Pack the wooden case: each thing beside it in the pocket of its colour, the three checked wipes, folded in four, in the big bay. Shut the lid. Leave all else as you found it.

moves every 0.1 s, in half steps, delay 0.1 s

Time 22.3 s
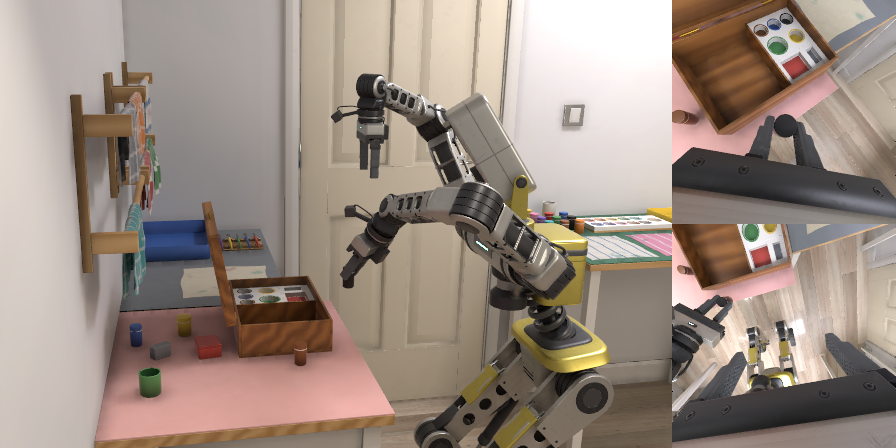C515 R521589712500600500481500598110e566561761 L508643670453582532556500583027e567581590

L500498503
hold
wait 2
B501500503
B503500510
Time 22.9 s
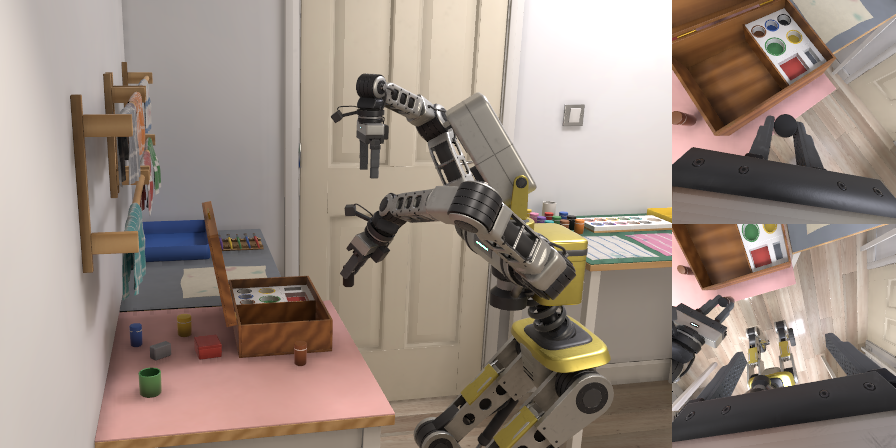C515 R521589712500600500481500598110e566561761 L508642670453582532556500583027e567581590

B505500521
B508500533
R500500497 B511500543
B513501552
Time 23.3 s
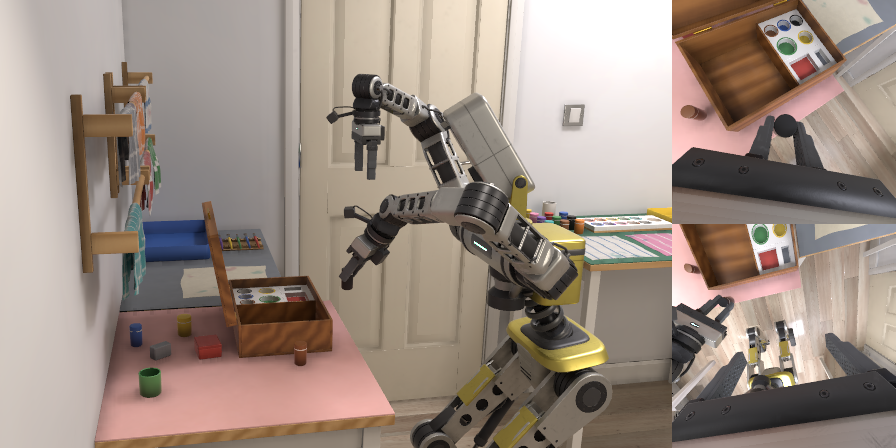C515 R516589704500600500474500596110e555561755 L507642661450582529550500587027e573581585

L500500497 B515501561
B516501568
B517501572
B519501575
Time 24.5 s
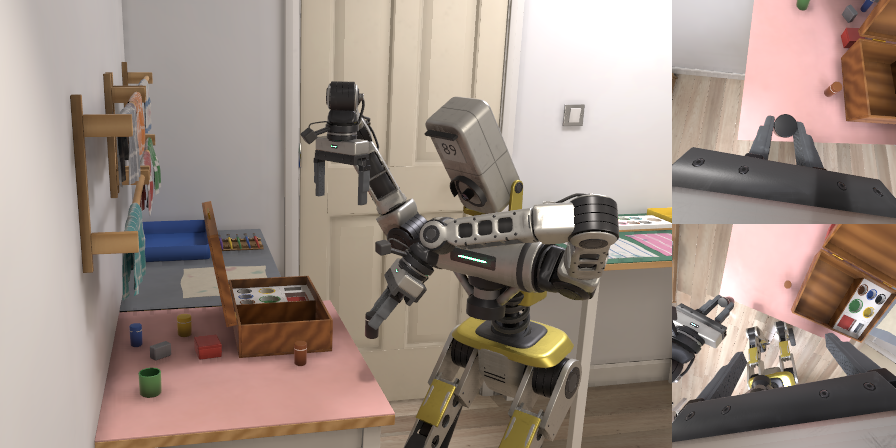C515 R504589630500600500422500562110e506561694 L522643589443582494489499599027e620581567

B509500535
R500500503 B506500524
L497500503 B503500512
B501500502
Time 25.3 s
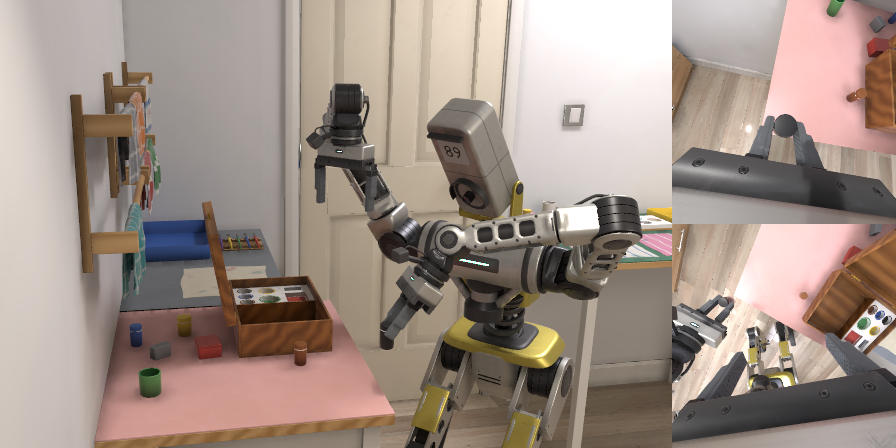C515 R504589620500600500418500557110e502561688 L525643582443582490482500598027e621581564

B508499461
B509499454
B510500448
B512500442
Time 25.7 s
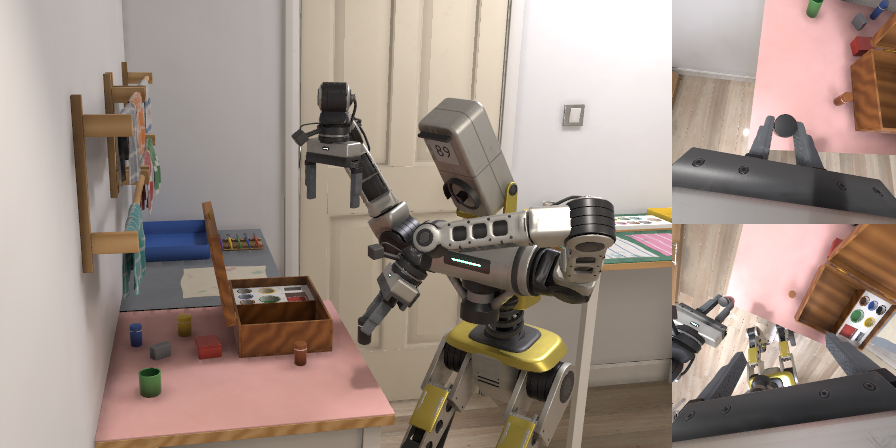C515 R497589630500600500426500567110e504561697 L512643588443582498495500600027e604581559

R500500500 B513499436
L499500501 B514499431
B514499427
R501500501 B515499424
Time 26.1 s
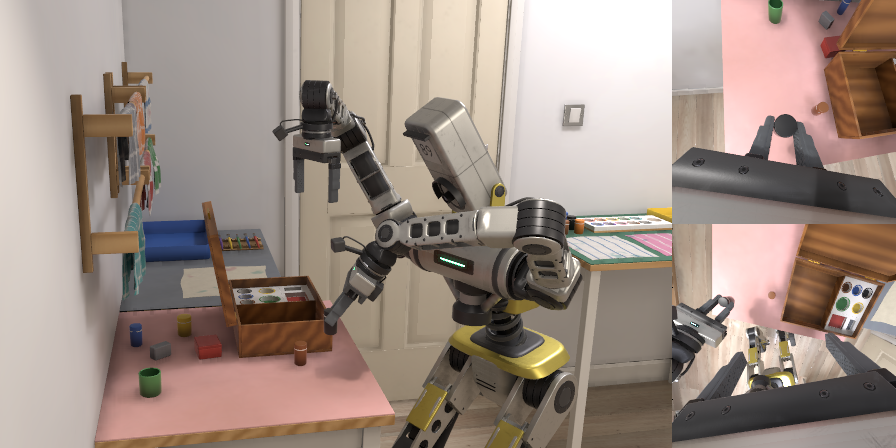C515 R487589645500600500441500580110e508561711 L494643602443582509515500599027e578581555

B515499421
B516499419
B516499418
B516498418
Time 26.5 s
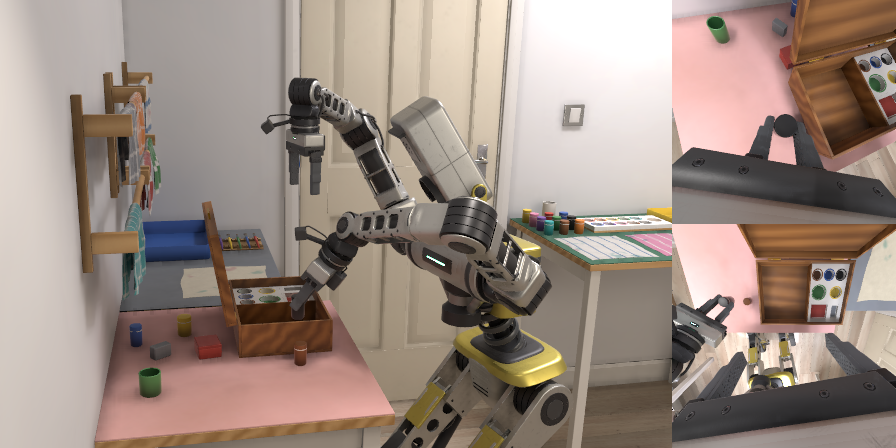C515 R481589667500600500462500592110e517561725 L477642623447582522539500592027e546581557

B516498419
B516499420
B515499423
B515499426
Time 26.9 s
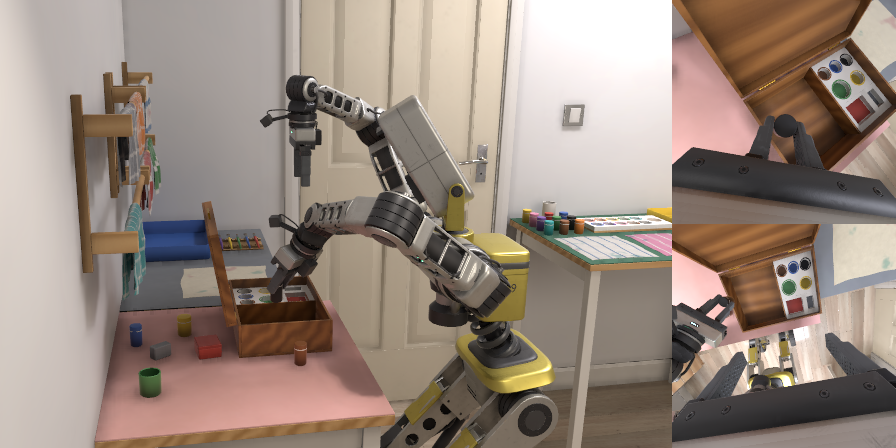C515 R480589689500600500486500599110e529561737 L465643648455582535560500580027e516581566

B514499429
B513499433
B512499439
B511500445
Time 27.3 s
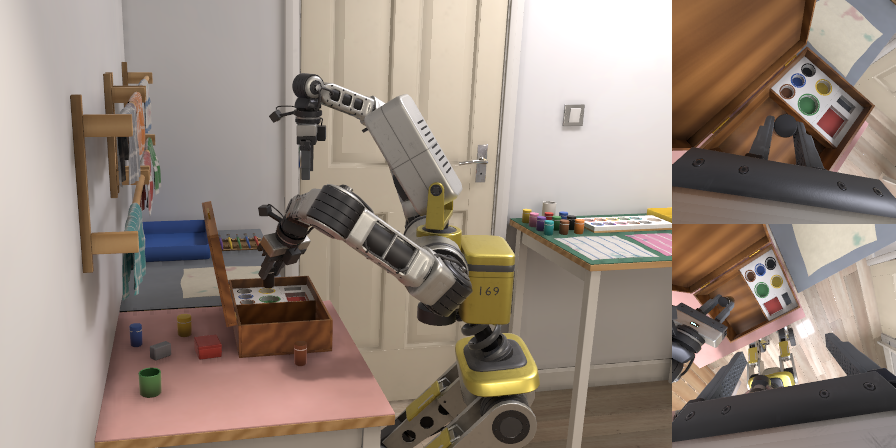C515 R483589708500600500507500600110e541561745 L460643671463582544576500565027e493581580

B509500451
B508500458
L501500499 B507500465
R499500499 B506500473
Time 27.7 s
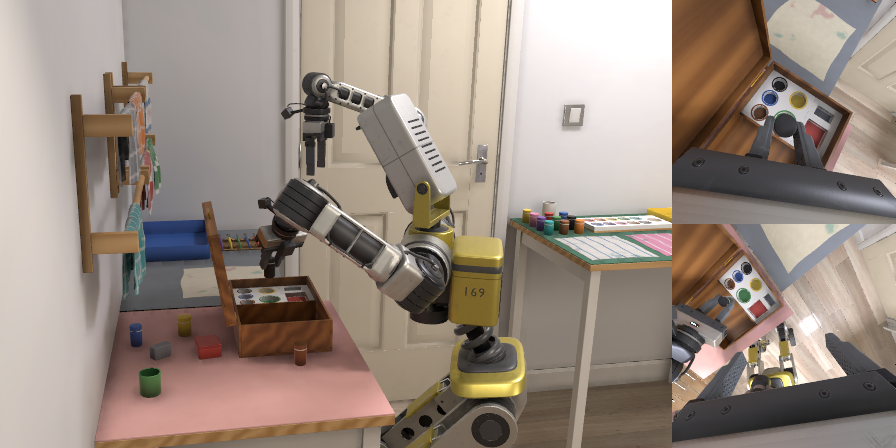C515 R488589720500600500521500598110e550561748 L460643687469582548584500554027e481581591

L499500499 B504500481
B502500489
R499500499 L500500497
hold
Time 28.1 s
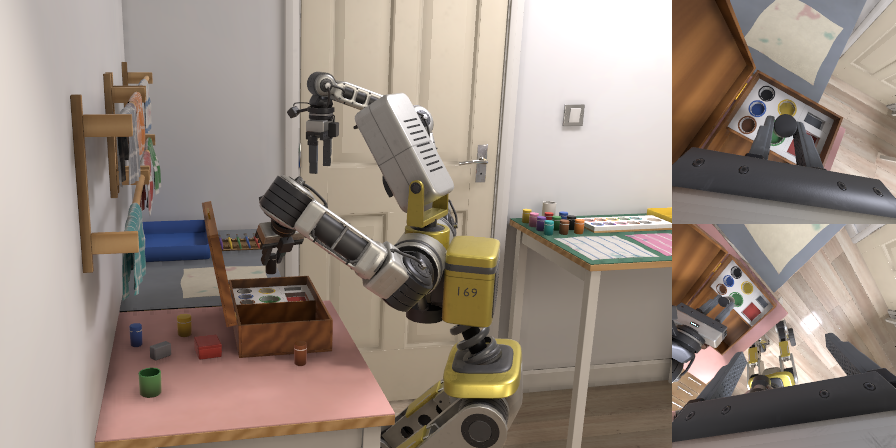C515 R490589725500600500526500596110e552561748 L460643692472582550587500549027e477581594

hold
hold
L489504506
L477508514
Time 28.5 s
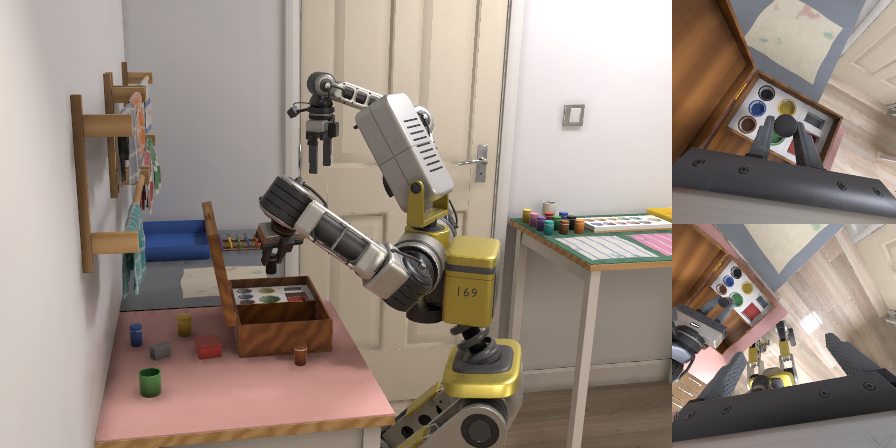C515 R489589724500600500526500597110e552561748 L460643692472582550587500550027e477581594

L464514521500498500500
L457516526
L452520529
L449522529
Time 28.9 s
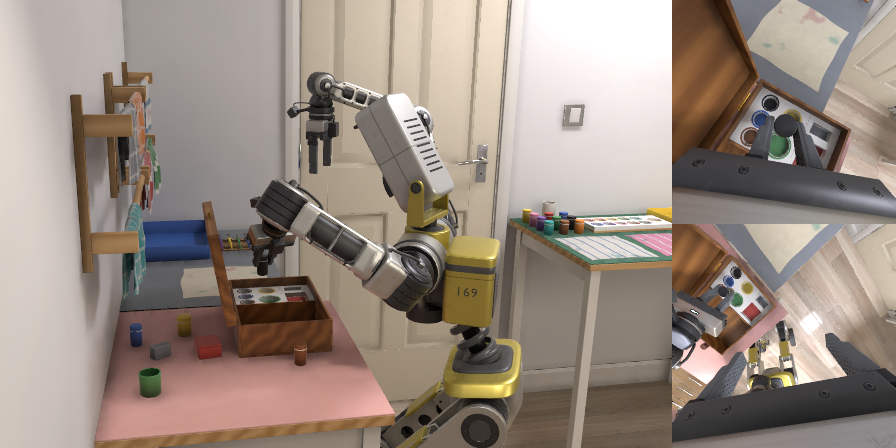C515 R489589724500600500526500597110e552561748 L451646697472582550586499550027e473586600

L454526526500498500500
L464528521
L477530514
L486532506
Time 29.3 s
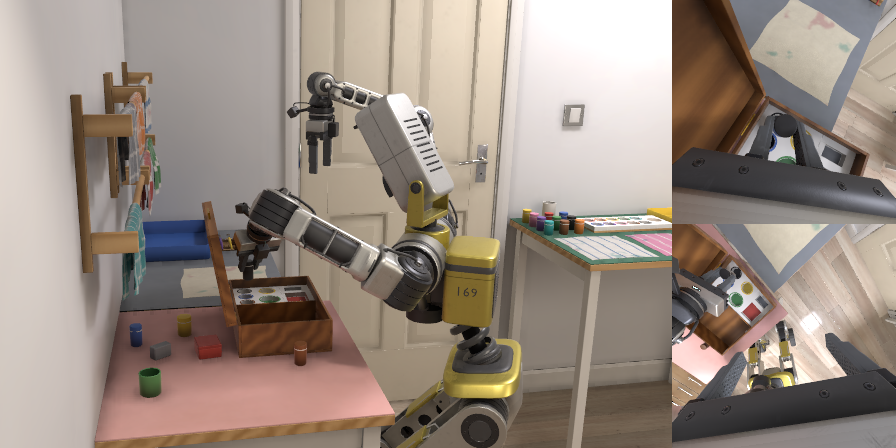C515 R489589724500600500526500597110e552561748 L442652702471582549586499551027e470591606

L494528503
L499522501
L500514500
L500508500
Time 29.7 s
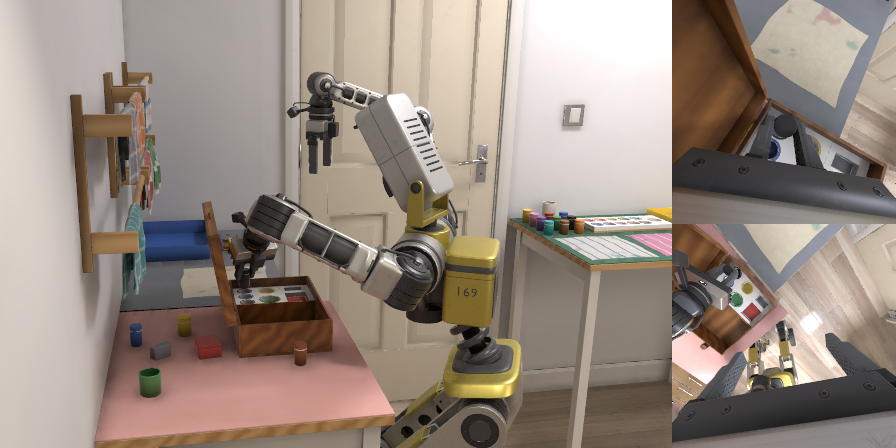C515 R489589724500600500526500597110e552561748 L441658703471582549586500551027e469593607

L500504500
hold
hold
hold
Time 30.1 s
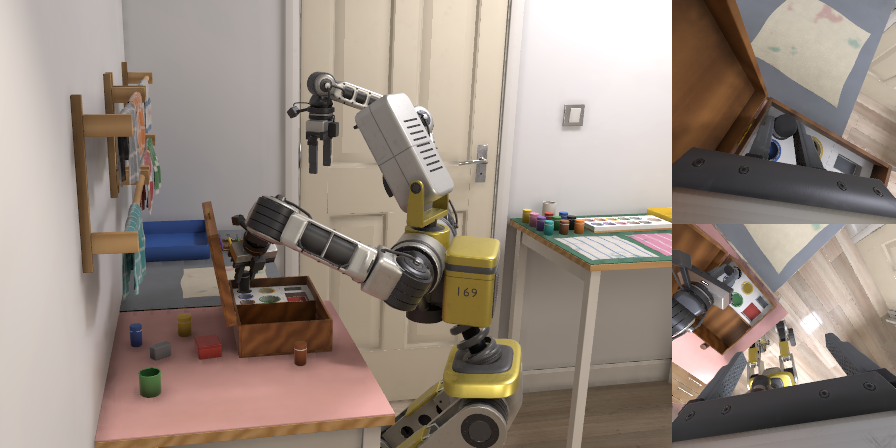C515 R489589724500600500526500597110e552561748 L441658703471582549586499551027e469594607

L500504500
L500508500e503494503
L500512500e502496504
L500512500501498501500
L501514499
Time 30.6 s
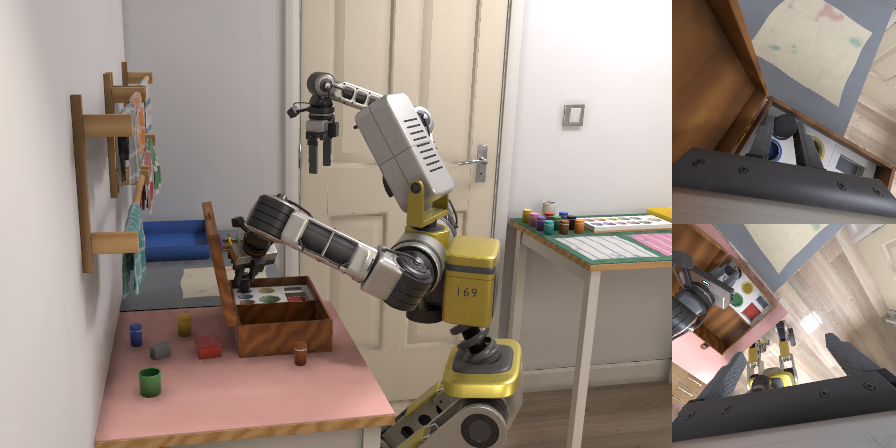C515 R489589724500600500526500597110e552561748 L441660703471582549586500551027e469593608

L500512500
L500508500
hold
hold
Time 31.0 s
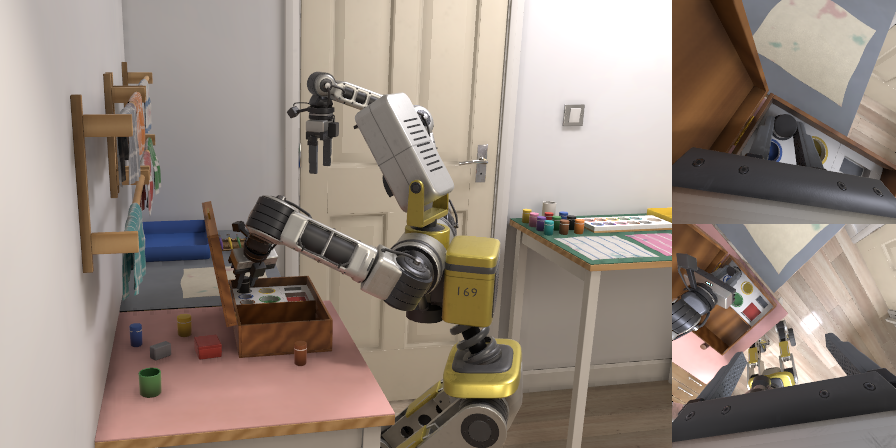C515 R489589724500600500526500597110e552561748 L441662703470582550585500552027e469594608

L500502500500500500510
L500502500500500500508
hold
hold
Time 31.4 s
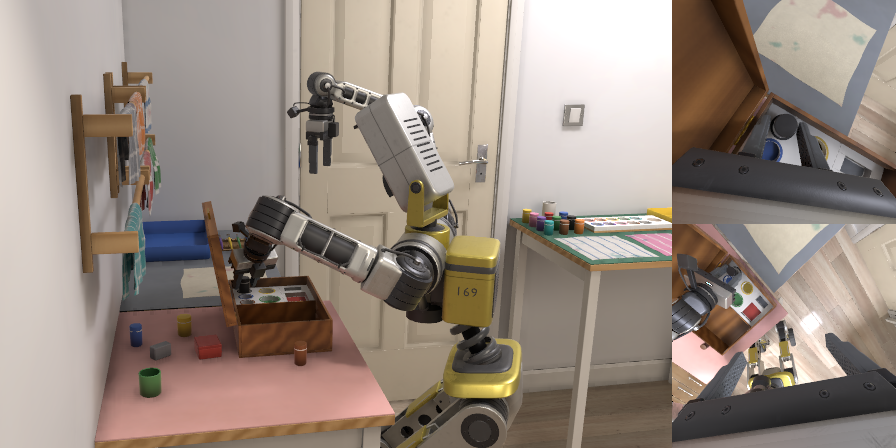C515 R489589724500600500526500597110e552561748 L441663703470582550585500552035e469594608

hold
hold
L501490499
L504480496
L507472490
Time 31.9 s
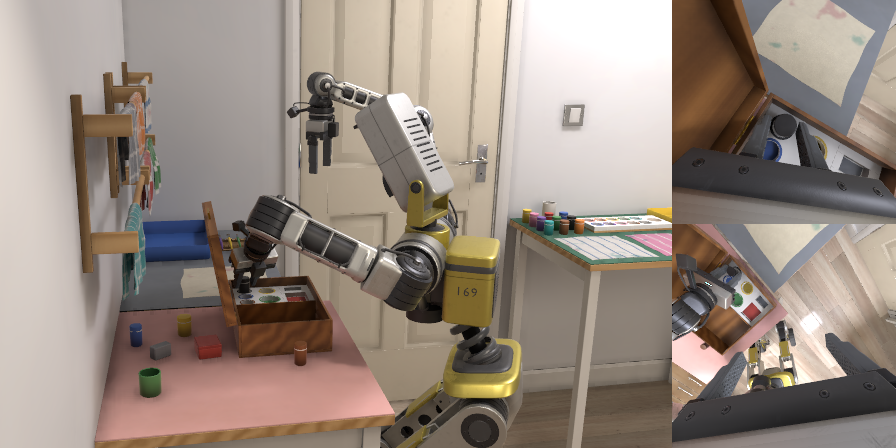C515 R489589724500600500526500597110e552561748 L441661703470581550586500552035e469593608

L511468483500502500503
L517466472500506500500
L524468462501510501506
L532474448501512501500
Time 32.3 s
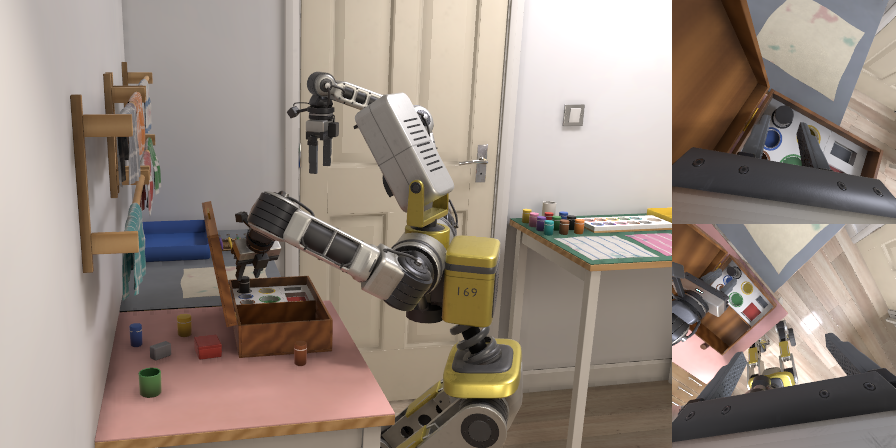C515 R489589724500600500526500597110e552561748 L445653697472581551588500548042e471590599

L540482436504514501504
L541488426504516501500
L537492418501516501500
L533496414501512501500e532516405
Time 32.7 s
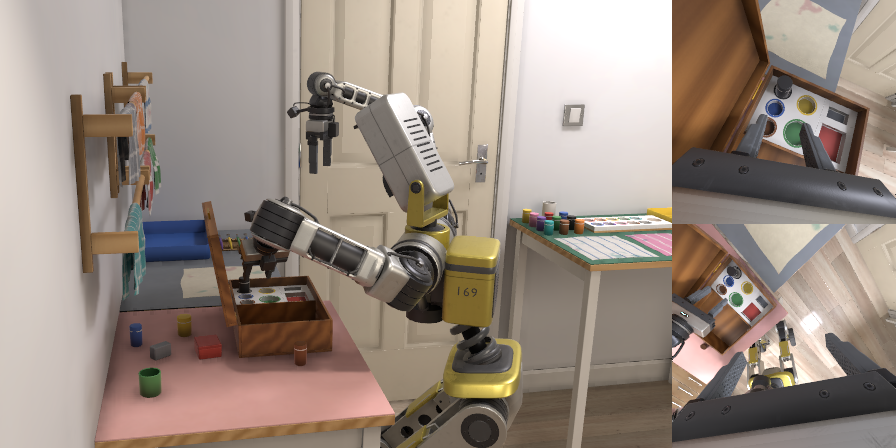C515 R489589724500600500526500597110e552561748 L453650681477579556592500538046e475591580

L527502411500508500504e538522405
L520504407500506500500e544534407
L516506406499506499500e550542407
L516506406499506499500e557550411
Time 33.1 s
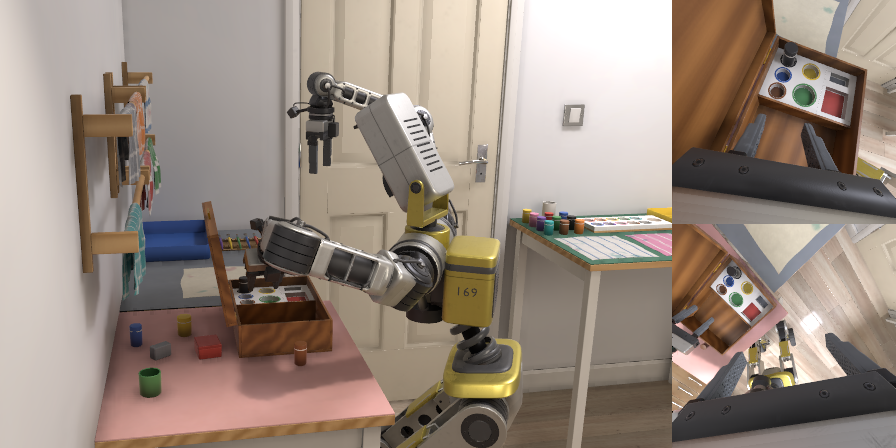C515 R489589724500600500526500597110e552561748 L458650661479579558594500533050e484598559

L516508406499504499503e563556416
L514508407499504499500
L513508406
L509508408
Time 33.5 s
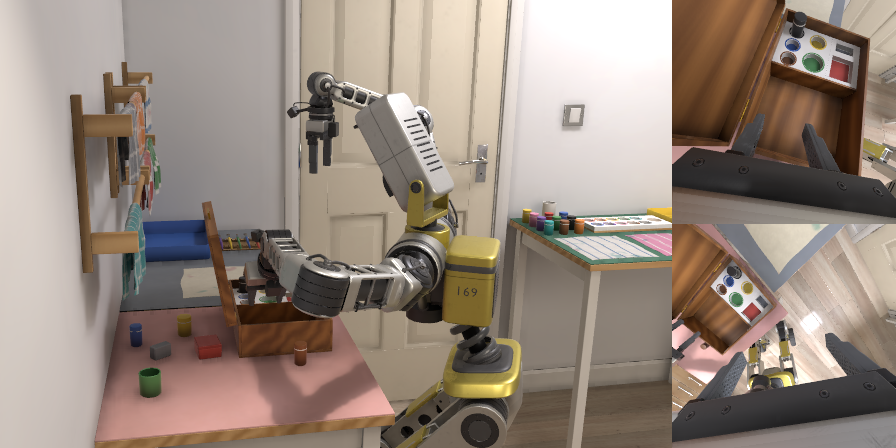C515 R489589724500600500526500597110e552561748 L461652640481579559595500530053e500612541

L502508412500500500504
L485512424499496499500
L466516434497490497500
L445522447496484499500
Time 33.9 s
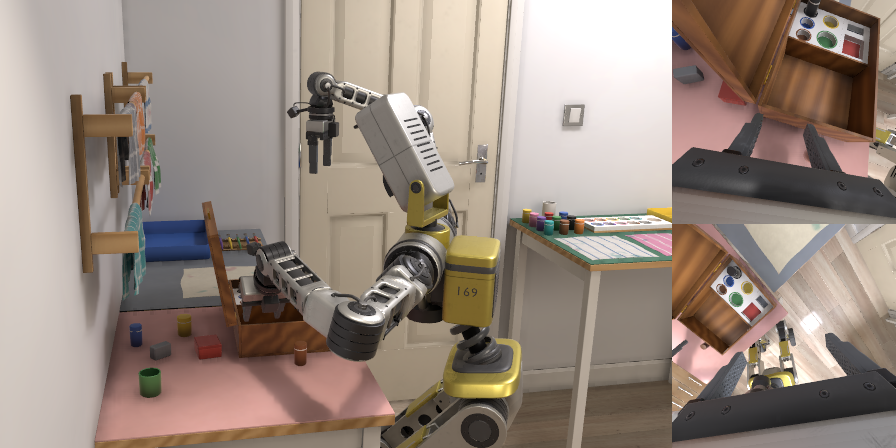C515 R489589724500600500526500597110e552561748 L458654623480579558594500533057e512623535

L429524459497478500503
L418526468496474499500
L412526474497472497500
L414524484499474499500
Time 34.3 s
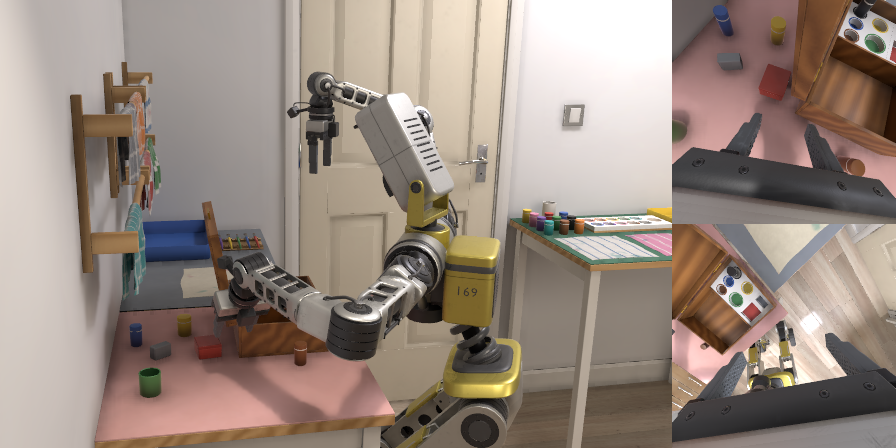C515 R489589724500600500526500597110e552561748 L441660616471581551587499550060e508621536

L418524492497476500500
L424522506496480499500
L430520520496482499500
L435518527497482500500
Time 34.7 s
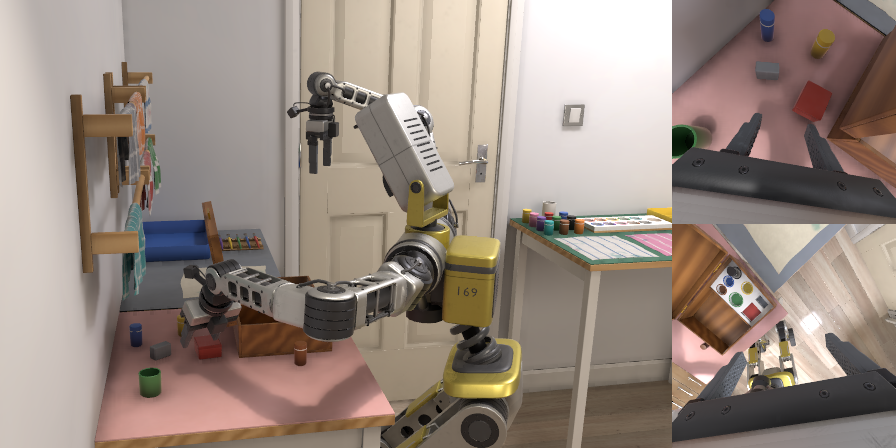C515 R489589724500600500526500597110e552561748 L425665617465582544578500563060e496615543

L439518531499484499500e444472546
L442516531497486497500e447472549
L446512529499488499500
L459512525499490499500
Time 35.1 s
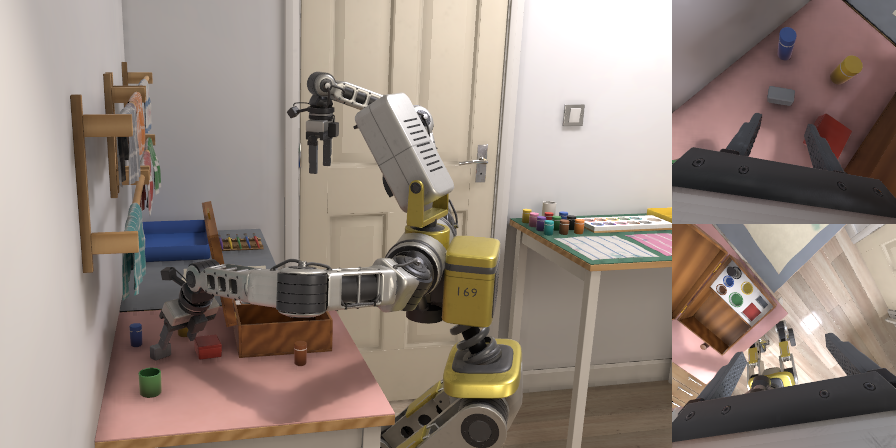C515 R489589724500600500526500597110e552561748 L412669624461584539571500571060e485610553

L470510518497492500500
L481504512
L490502505500498500500
hold
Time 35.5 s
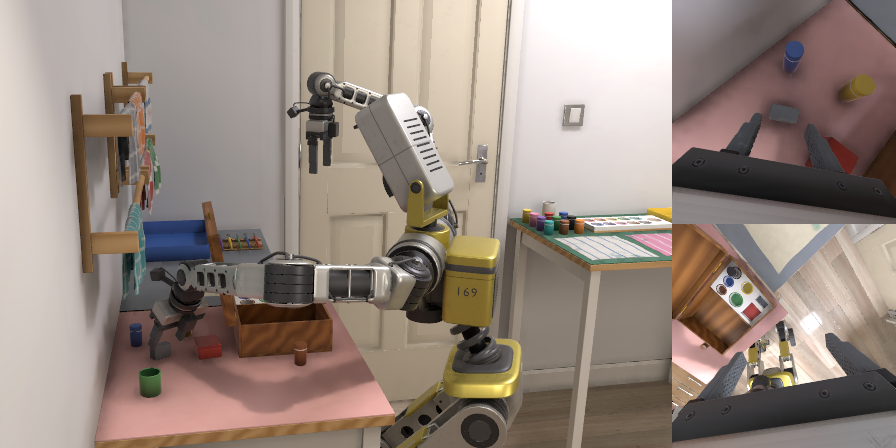C515 R489589724500600500526500597110e552561748 L407670627460584537568500573060e480610558

hold
L500500500
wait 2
L496504502
L492510506500498500500
L489514509
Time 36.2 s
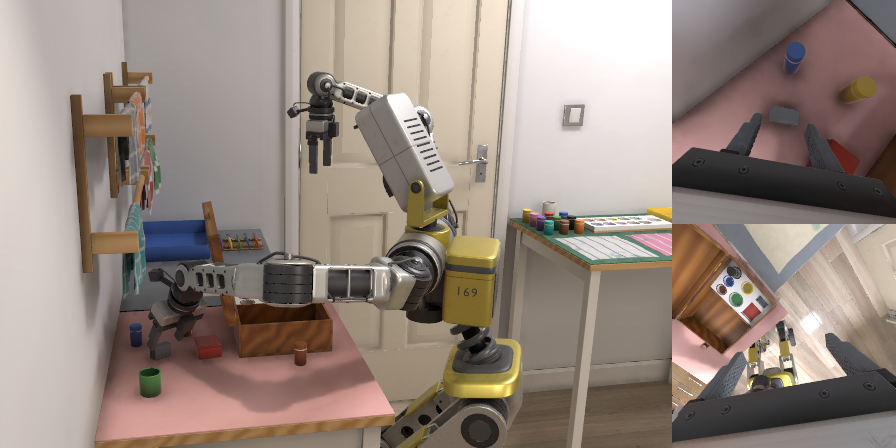C515 R489589724500600500526500597110e552561748 L406671627460584536567500574060e480610559

L488518510500498500497
L486518512501500501497
L488516510
L490512508500500500500
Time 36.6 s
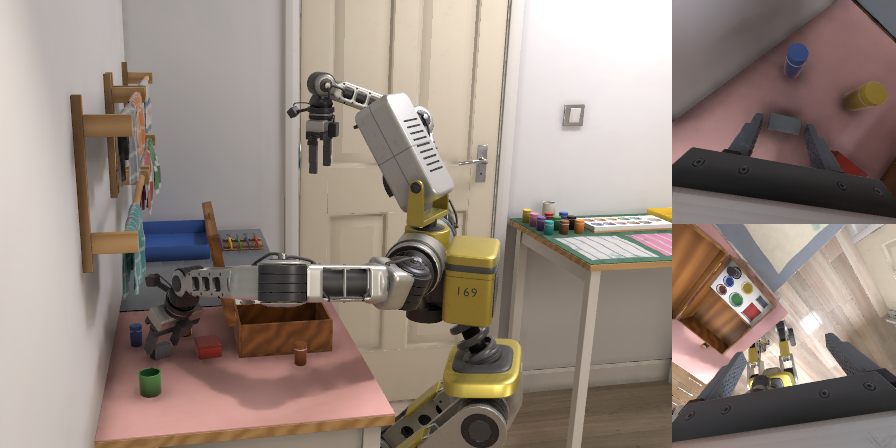C515 R489589724500600500526500597110e552561748 L403675630460584537567500574057e477611562

L494508503
hold
L499502501
hold
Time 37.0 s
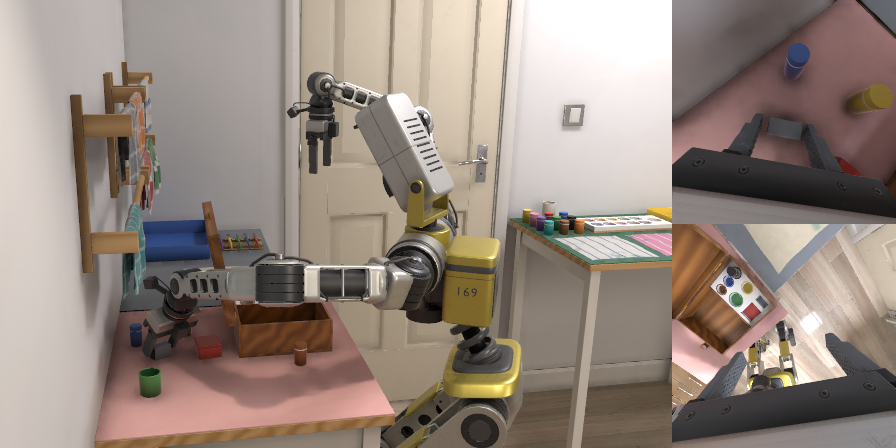C515 R489589724500600500526500597110e552561748 L403676630460584537567500574057e476612563

L500500500
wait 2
L500500500500500500496
hold
L500500500500498500496
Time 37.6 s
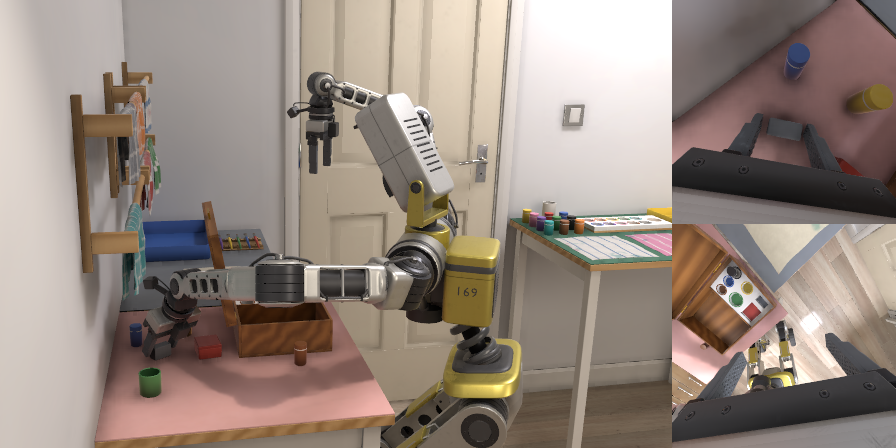C515 R489589724500600500526500597110e552561748 L403676630460584537567500574053e476612563

L500500500500498500496
L500500500500500500496
L500500500500502500496
L500500500500500500496
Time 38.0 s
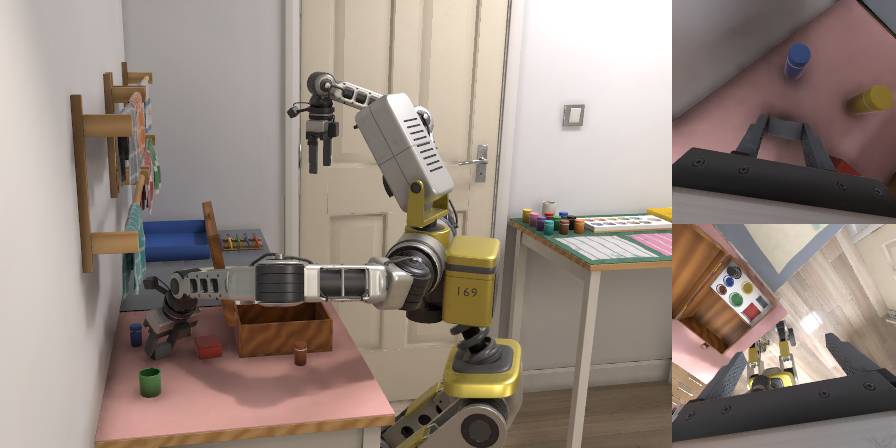C515 R489589724500600500526500597110e552561748 L403676630459584536567500575045e476612563

L500500500500500500496
L500500500500500500496
hold
L500500500500500500496
L500500500500500500505
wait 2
L504494498
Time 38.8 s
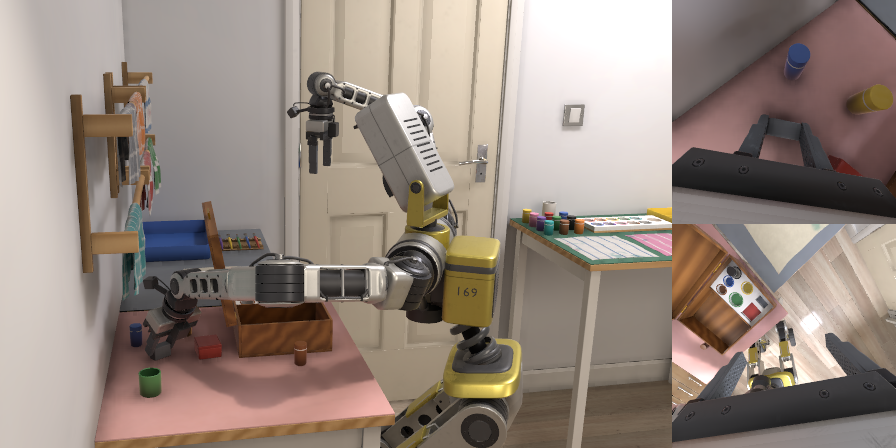C515 R489589724500600500526500597110e552561748 L403676630459584536567500575042e476612563

L508486494
L515478489
L522474485
L534474477500502500500
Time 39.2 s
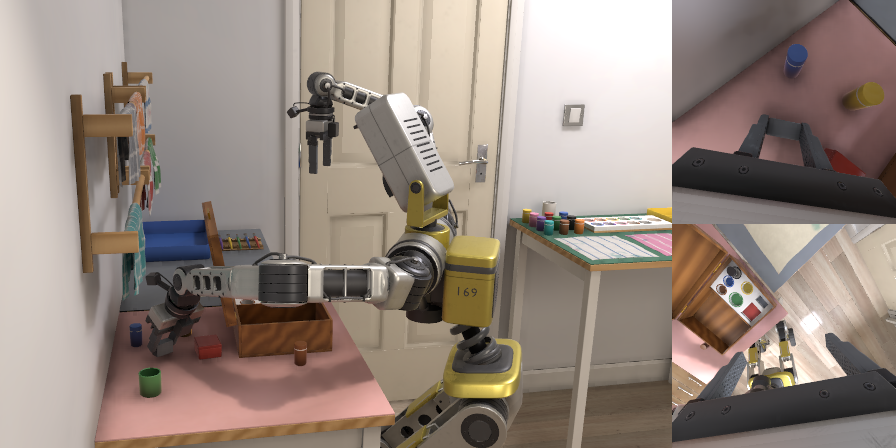C515 R489589724500600500526500597110e552561748 L406672628459584536567500575042e479610559

L545472471500506500500e541490459
L559470465500510500500e550496451
L569470463500512500500e560510443
L575472463499516499500
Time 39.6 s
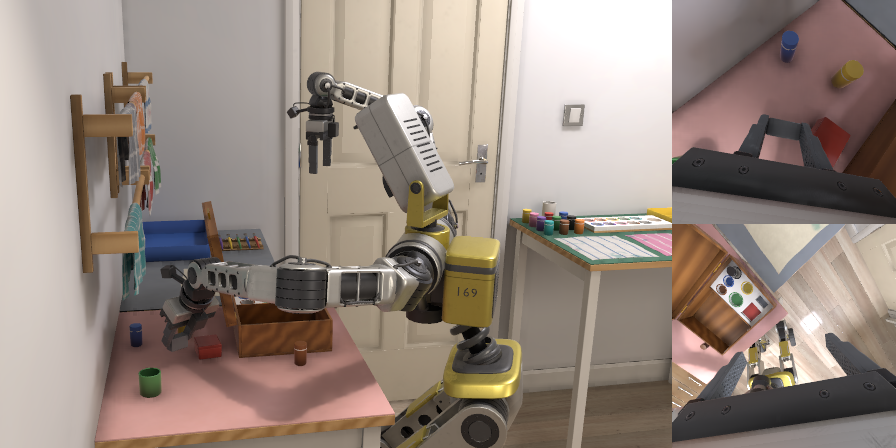C515 R489589724500600500526500597110e552561748 L418665621461583539571500570042e490610548

L579472464499522499500
L582470475500526500500
L586470486500526500500
L589472500500528497500
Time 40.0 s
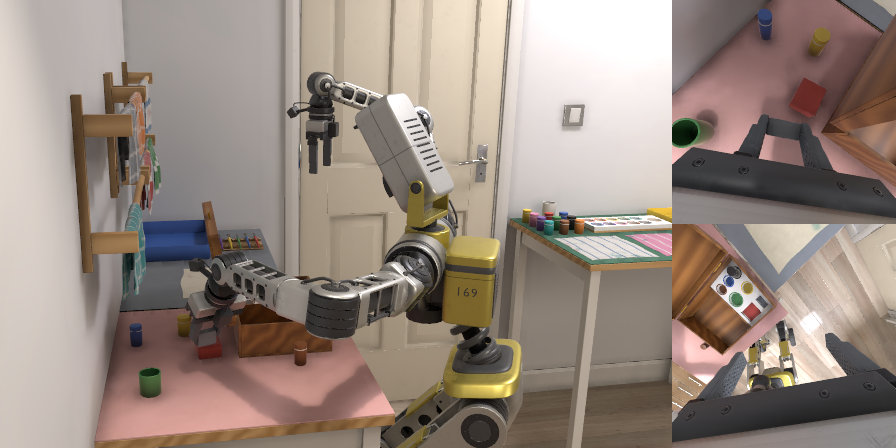C515 R489589724500600500526500597110e552561748 L436659615468583545582501557042e504618538

L590474511500528497500
L587474523500528500500
L583476530500528500500
L571478541499526499500
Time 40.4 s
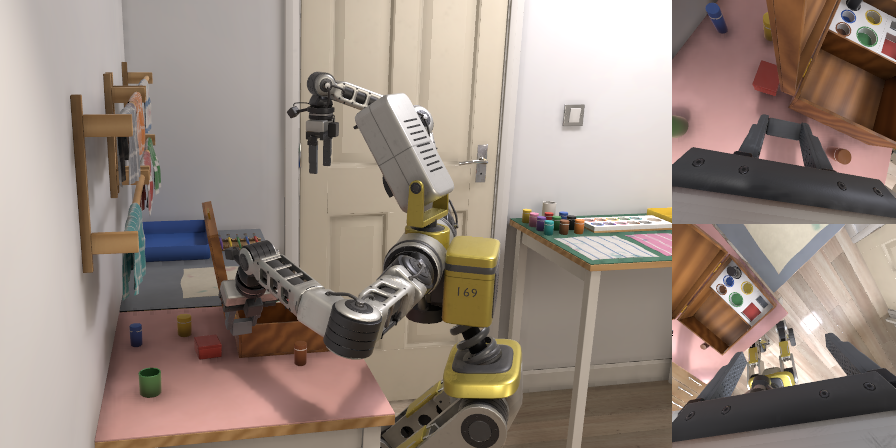C515 R489589724500600500526500597110e552561748 L455653619478584550592501538042e510622535

L556482551500522497500
L536486565501516499500
L516490577500510500500e446444532
L503494589500506500500e434432545
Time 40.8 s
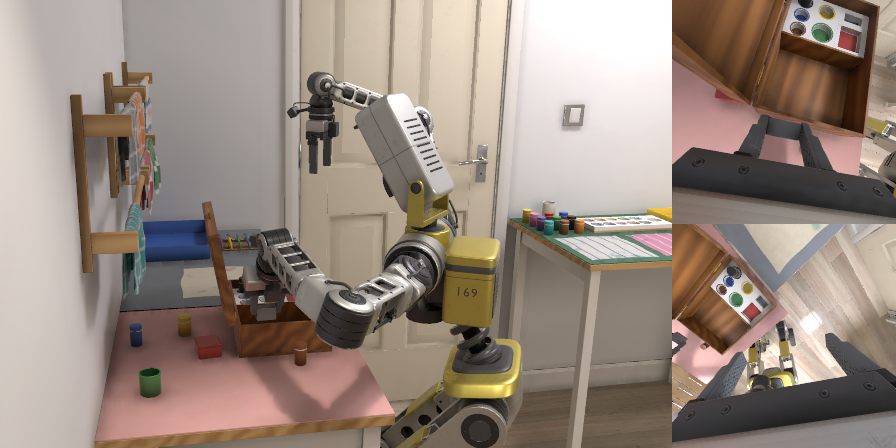C515 R489589724500600500526500597110e552561748 L464650633485584552596500526042e502614540

L496494594500504500500e430432558
L493496594501504499500e432438568
L493496594e437444575
L496496596501502501500e441452579
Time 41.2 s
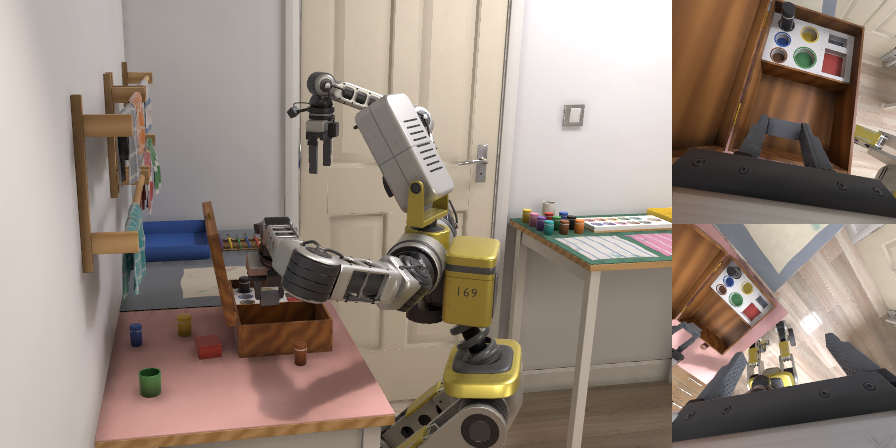C515 R489589724500600500526500597110e552561748 L463649653488584552597500524042e487600554

L499498596501502501500e447458587
L506500595e456462587
L510500593e463466591
L514500594e469470593
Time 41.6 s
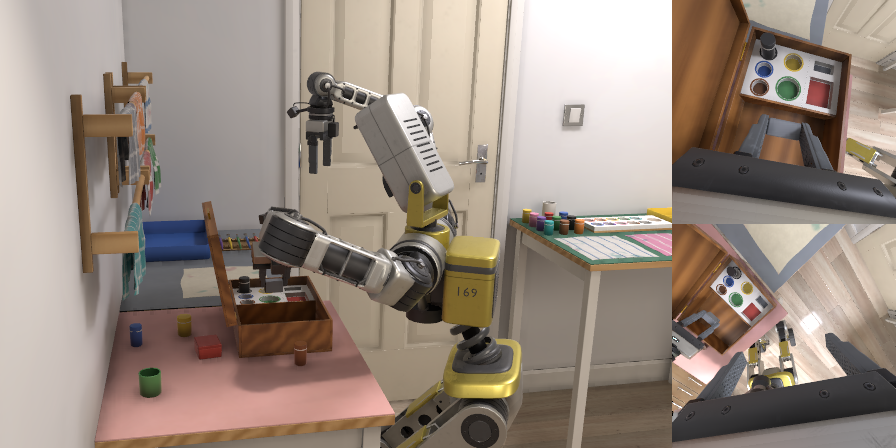C515 R489589724500600500526500597110e552561748 L464649674488584552597500523042e477591574

L517502594e476474595
L518504593501502501500e482478594
L518504590e489484593
L519506583e494490587
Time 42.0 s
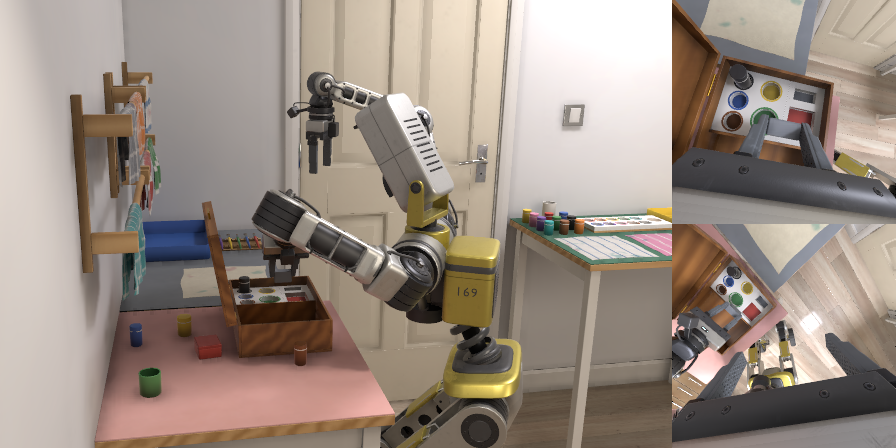C515 R489589724500600500526500597110e552561748 L468650694488584553598500522042e473586595

L519510574e496496578
L513516557e497500562
L508522542
L505526527
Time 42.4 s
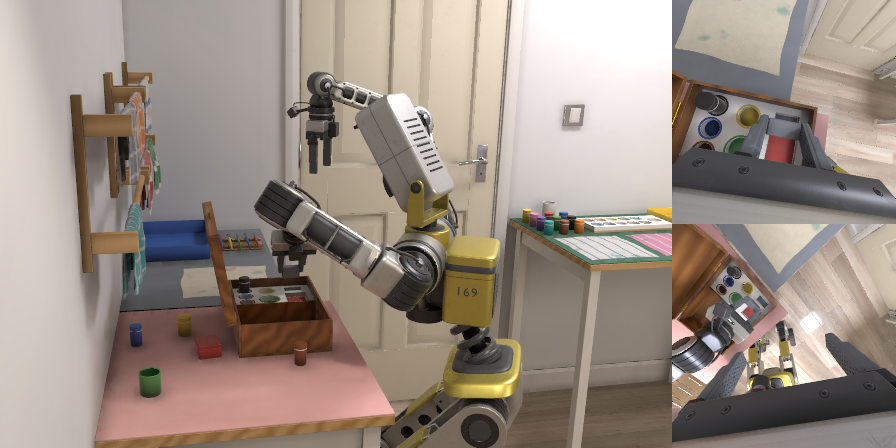C515 R489589724500600500526500597110e552561748 L471654708488584553598500522042e473586610

L503530514
L502530507
L502526504
L502518504
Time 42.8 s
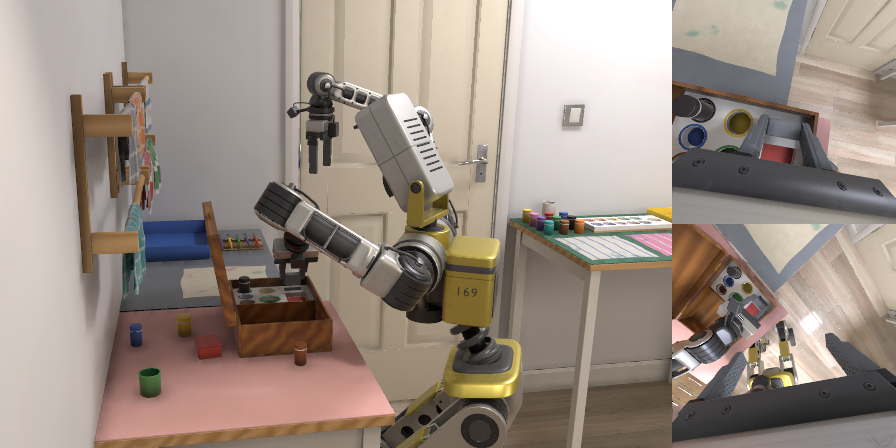C515 R489589724500600500526500597110e552561748 L472660710488584553598500522042e472588614

L500512503
L500508500
L500504500
hold
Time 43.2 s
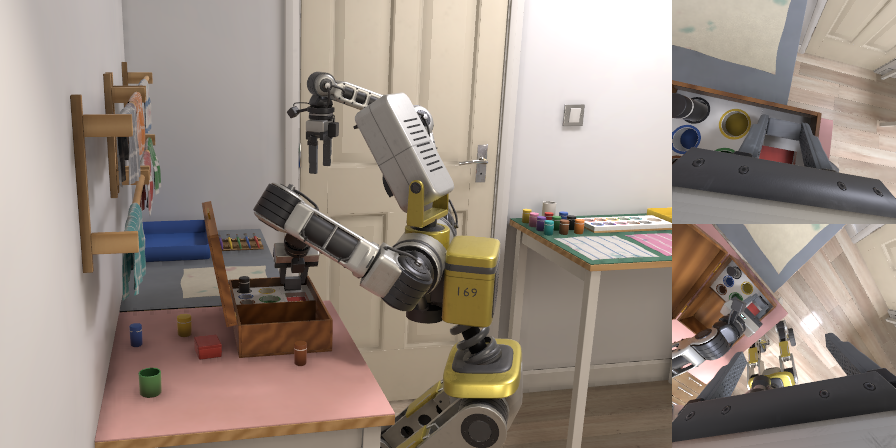C515 R489589724500600500526500597110e552561748 L472662710488584553598500522042e472589615

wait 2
L500502500
L500504500
L501508501500500497500
L503512500
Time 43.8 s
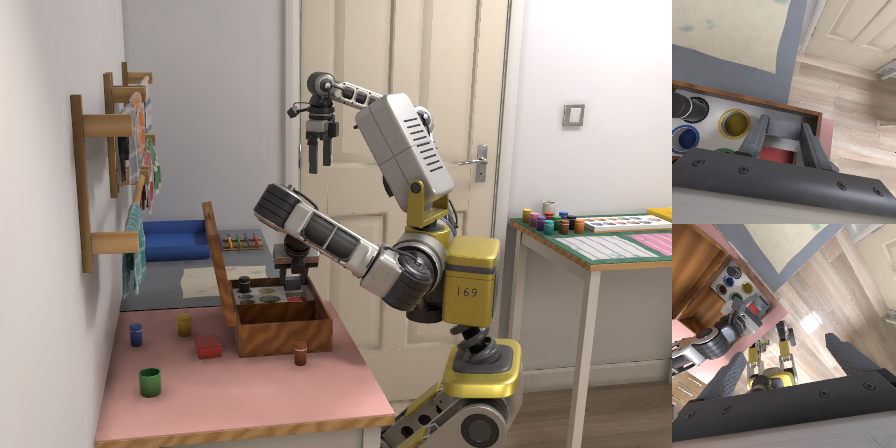C515 R489589724500600500526500597110e552561748 L472663710488584553598500522042e471589615

L500512500
L500510500
L500506500
hold
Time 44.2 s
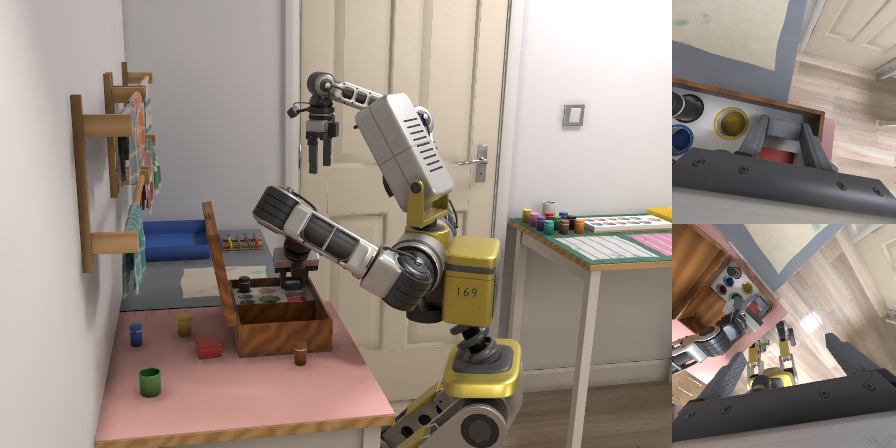C515 R489589724500600500526500597110e552561748 L472665711489584553598499522042e471590615

hold
hold
L500500500500500500510
L500500500500500500505
hold
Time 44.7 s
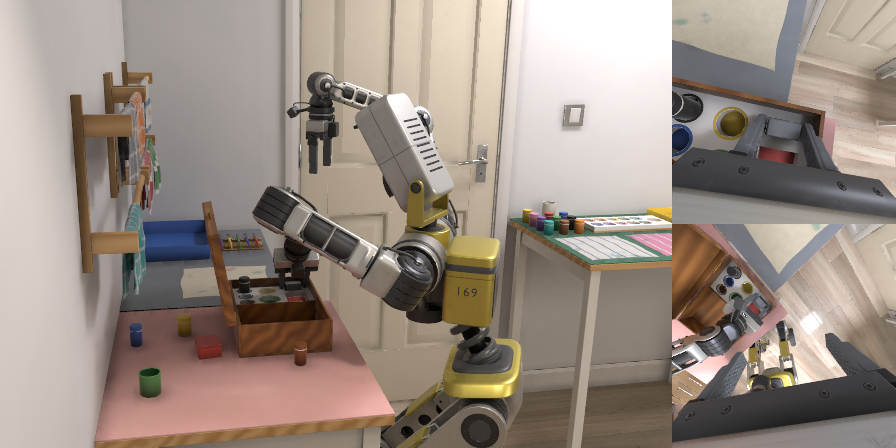C515 R489589724500600500526500597110e552561748 L472665710489584553598499522051e471590615

hold
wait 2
L500492497
L500482497
L500474494
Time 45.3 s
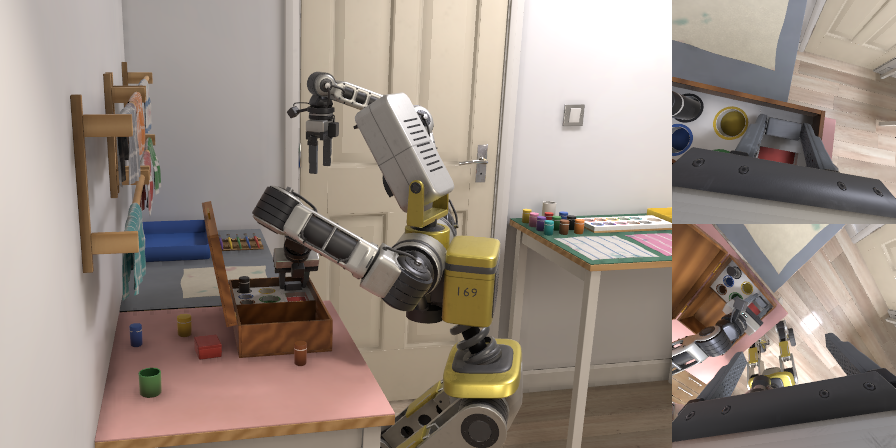C515 R489589724500600500526500597110e552561748 L472664710489584553598499522047e471590614

L498470487
L495468476501500501500
L491468462
L485474445504500501500e507488436
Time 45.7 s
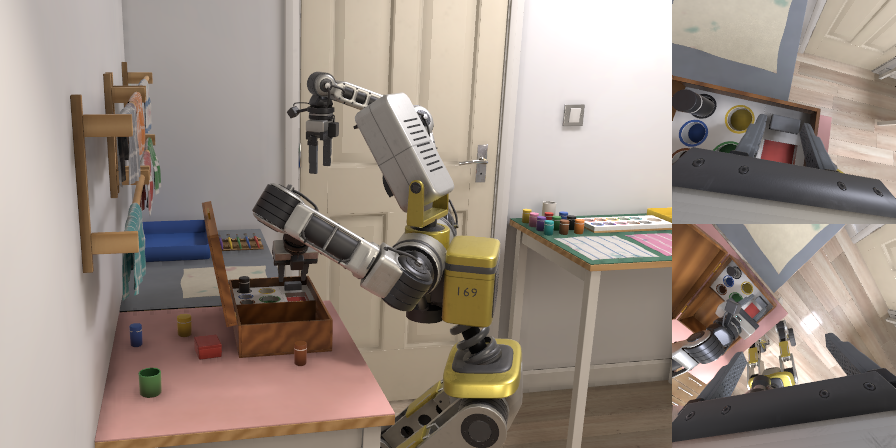C515 R489589724500600500526500597110e552561748 L472657706488584554598500522047e472588607

L481480431504500501500
L479484419504500501500
L476486413506500503500
L478490412506498503500
